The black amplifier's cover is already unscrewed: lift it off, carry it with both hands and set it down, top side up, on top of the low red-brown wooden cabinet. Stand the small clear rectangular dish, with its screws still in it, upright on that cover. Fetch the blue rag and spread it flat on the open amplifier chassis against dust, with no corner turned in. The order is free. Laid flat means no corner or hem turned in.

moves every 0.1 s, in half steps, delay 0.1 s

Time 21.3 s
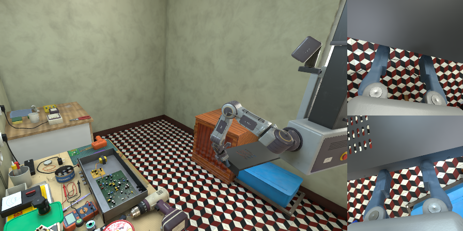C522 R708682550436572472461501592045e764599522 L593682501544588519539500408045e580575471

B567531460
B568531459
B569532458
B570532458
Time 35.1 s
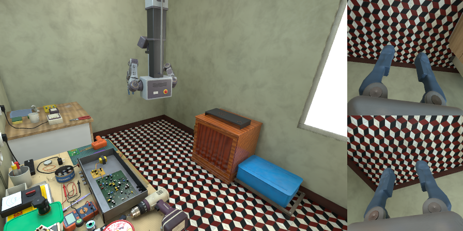C522 R424643793500600500418500443032e473563788 L371642756500600500418500442032e392547710

B503534538
B503528531
B503522524
B502515517
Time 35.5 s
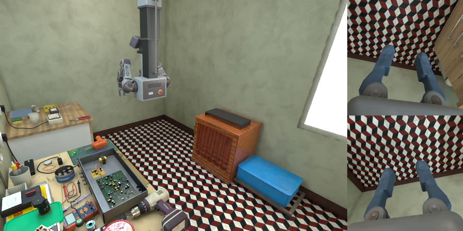C522 R404643783500600500424500435032e457563784 L355642741500600500424500435032e382547700

B501508509
B501503504
B505500505
B512500512
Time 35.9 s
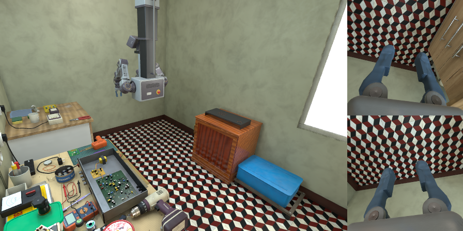C522 R397643780500600500426500433032e450563782 L349642735500600500427500432032e378547696

B519502520
B525503527
B531504534
B538505540
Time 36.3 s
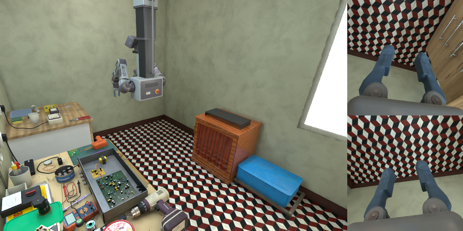C522 R387643782500600500430500429032e440563787 L342642735500600500430500428032e373547697

B544506546
B549506552
B553507557
B557508562
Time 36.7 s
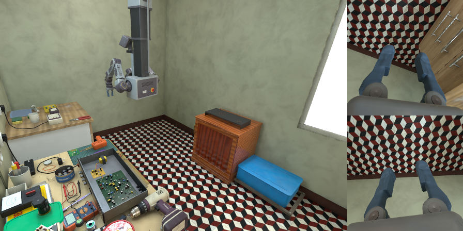C522 R361643786500600500439500420032e412563797 L322642733500600500440500420032e358547699

B561509567
B565510571
B569510574
B571511576
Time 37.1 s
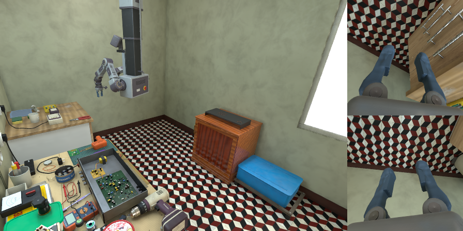C522 R323643784500600500456500410032e371563805 L295643726500600500457500410032e336547699

B573511578
B574512579
B574512581
B574512581
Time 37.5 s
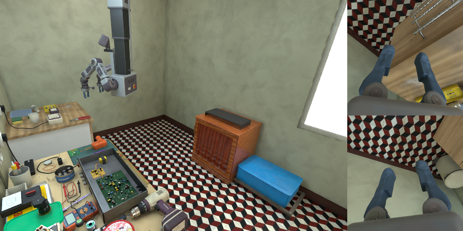C522 R273642772500600500480500402032e308563803 L261642708500600500481500402032e305547691

B574511580
B574511579
B572511578
B569511575
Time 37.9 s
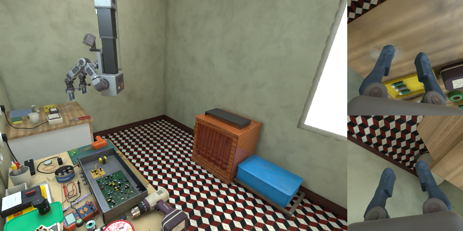C522 R232642749500600500504500400032e259563788 L235642684500600500505500400032e282547678

B566510572
B563509568
B560508564
B556508559
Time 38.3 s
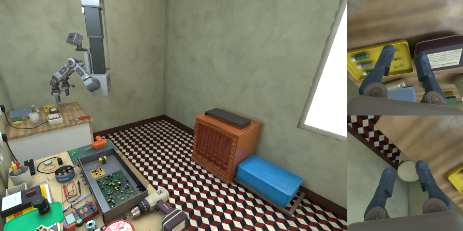C522 R205642725500600500522500402032e229563771 L220642661500600500523500403032e269547666

B551507555
B545506549
B540505543
B534504536
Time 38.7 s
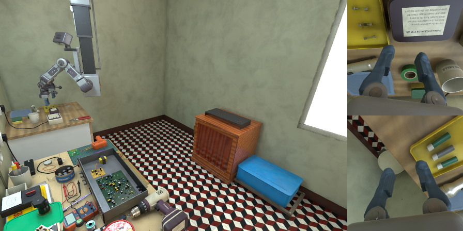C522 R184642699500600500537500407032e201563749 L209642639500600500538500408032e257547652

B528503530
B521502523
B515501516
B508500509
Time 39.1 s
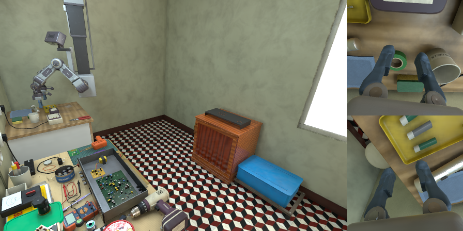C522 R175642683500600500546500411032e186563735 L205642626500600500547500412032e251547643

hold
hold
hold
hold
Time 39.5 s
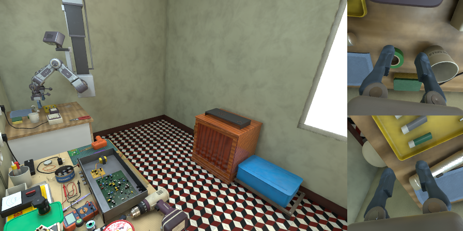C522 R173643681500600500547500412032e184563733 L205642624500600500548500412032e250547642

hold
R495500497500498500500 L491500508500498500500
R488502492498496501500 L479502516498496501500e495504497
R474502483498492504500 L458502531498492504500e489510491
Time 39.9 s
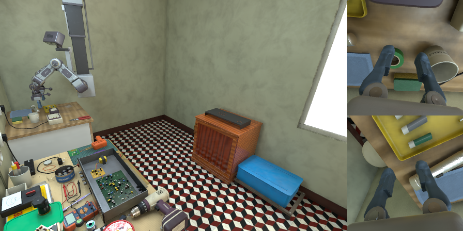C522 R173643681500600500548499412032e184563732 L204642625500600500548500413032e250548642

R462504475497488505500 L439504545497488505500e483518486
R449504465495484507500 L419504560495484507500e471528491
R442504461494482508500 L406504571494482508500e462540499
R442504461495480510500 L404504573495482510500e457546508
